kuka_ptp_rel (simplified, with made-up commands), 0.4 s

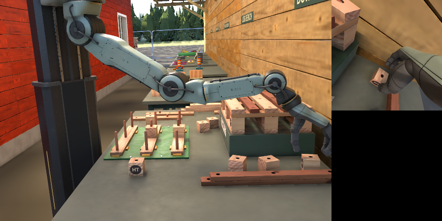R joints -24 52 47 3 -62 -5, 810 351 82, 0 0 -100, 88 47 0, 68, tips 19 13 149, 27 99 150, 5 99 150, -16 100 146. Torso joints 616. Base. Camera 1124 -691 459, -67 71 -22, 74 67 -5

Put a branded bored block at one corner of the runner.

PTP_REL {A1 -0.04, A2 0.37, A3 -2.49, A4 -0.15, A5 1.95, A6 0.18}
GRIP(67.8)
